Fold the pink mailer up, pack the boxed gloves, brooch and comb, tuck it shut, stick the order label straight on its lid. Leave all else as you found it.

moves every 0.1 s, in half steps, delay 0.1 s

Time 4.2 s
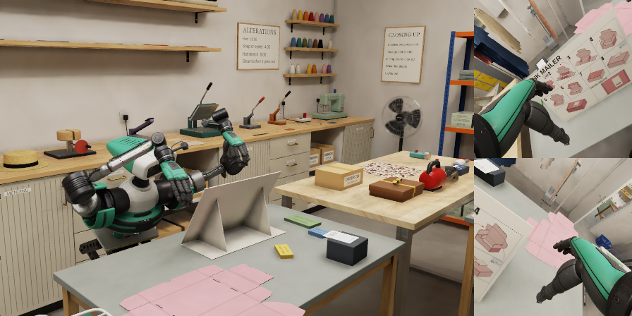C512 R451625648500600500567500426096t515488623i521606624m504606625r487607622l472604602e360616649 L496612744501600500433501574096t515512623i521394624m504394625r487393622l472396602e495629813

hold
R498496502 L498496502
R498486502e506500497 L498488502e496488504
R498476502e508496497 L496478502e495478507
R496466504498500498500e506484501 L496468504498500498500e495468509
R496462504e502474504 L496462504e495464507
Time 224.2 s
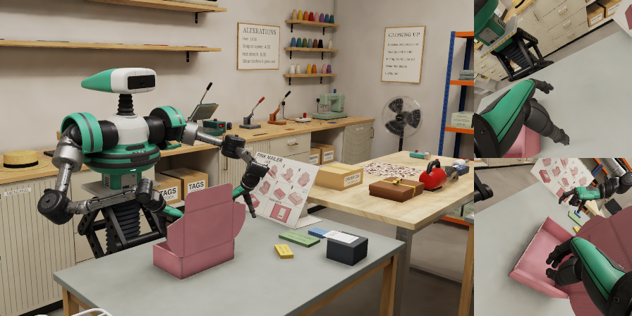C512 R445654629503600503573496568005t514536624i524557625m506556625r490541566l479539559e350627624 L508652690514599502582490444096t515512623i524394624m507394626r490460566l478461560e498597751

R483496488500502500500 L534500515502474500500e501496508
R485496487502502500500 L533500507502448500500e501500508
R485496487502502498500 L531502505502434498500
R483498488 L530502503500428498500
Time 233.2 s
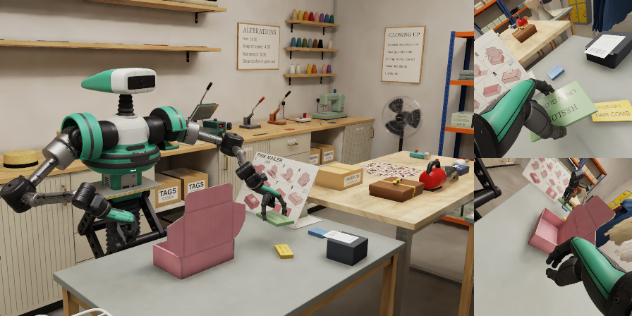C512 R412648603512599508581486557005t514536624i524557625m506556625r490541566l479539559e319617624 L537655695511598481412500452079t515498624i523404625m506404625r490458556l478459551e496598774

L387492490500544502500
L388494486500544502500
L397494471500540502500
L407496452500538502500
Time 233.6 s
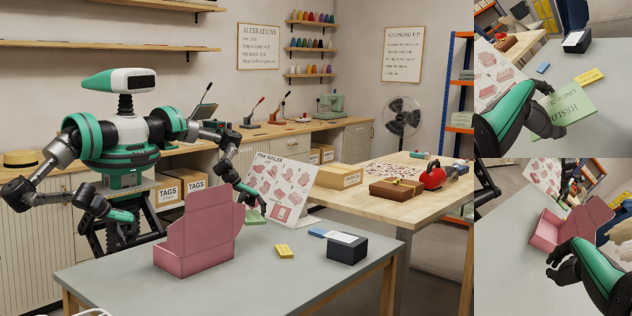C512 R412648603512599508581486557005t514536624i524557625m506556625r490541566l479539559e319617625 L514654692505598480402501481079t515498624i523404625m506404625r490458556l478459551e494596782

L415498431500536502500e510518455
L422498419500534502500e510522437
L426498414500532500500e508526429
L426500416498532500500e503526427
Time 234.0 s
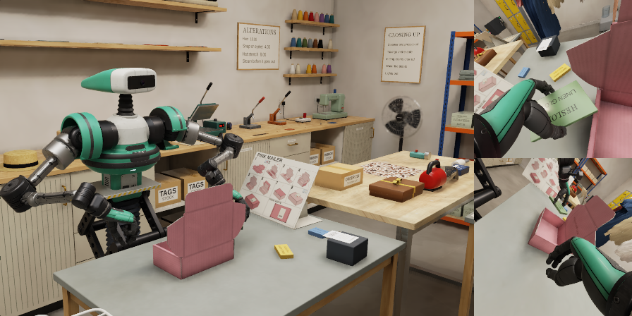C512 R412648603512599508581486557005t514536624i524557625m506556625r490541566l479539559e319617625 L497653678499598480400500506079t515498624i523404625m506404625r490458556l478459551e495600774

L426500416498532500500e501524426
L426500416500532502500e497520422
L426496414500532500500e493516420
L426498414498532500500e489514421
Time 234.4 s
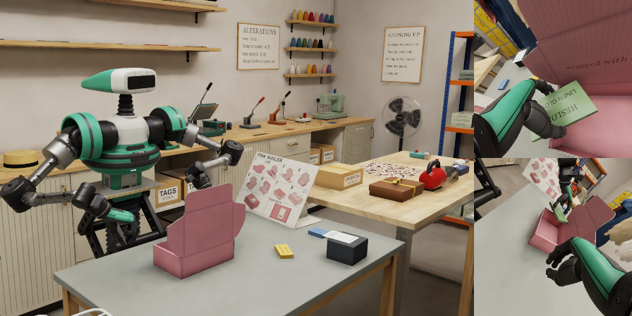C512 R412648603512599508581486557005t514536624i524557625m506556625r490541566l479539559e319617625 L481653660494598481404500529079t515498624i523404625m506404625r490458556l478459551e495605757

L426500416498532500500e485512423
L431498422498530500500e481510427
L455498452498520500500e486504455
L482500484
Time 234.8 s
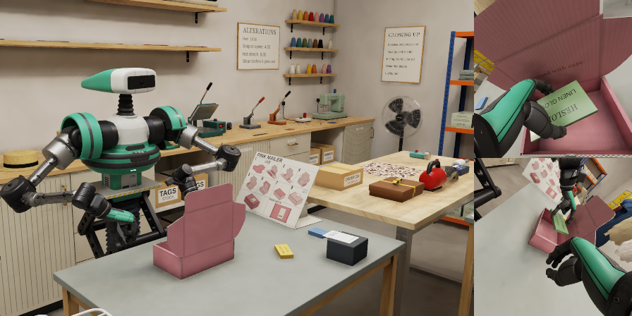C512 R412648603512599508581486557005t514536624i524557625m506556625r490541566l479539559e319617625 L466653643490598482413500549079t515498624i523404625m506404625r490458556l478459551e492607741

R500498502 L500498500
hold
hold
hold
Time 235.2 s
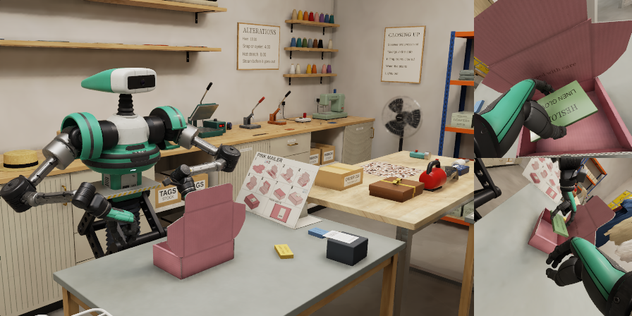C512 R412648603512599508581486557005t514536624i524557625m506556625r490541566l479539559e319617625 L465653643490598482414501550079t515498624i523404625m506404625r490458556l478459551e491608739

L498528502
L497558506
L497574506
L498570504500500500500
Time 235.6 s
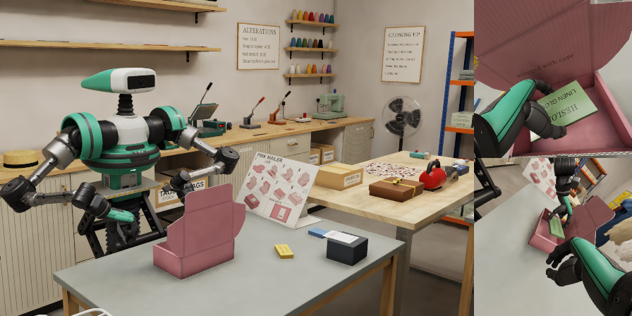C512 R412648603512599508581486557005t514536624i524557625m506556625r490541566l479539559e319617625 L465661643490598482414500550079t515498624i523404625m506404625r490458556l478459551e490610740

L498564502e490518501
L498558502e492514499
L500544500
L500532502
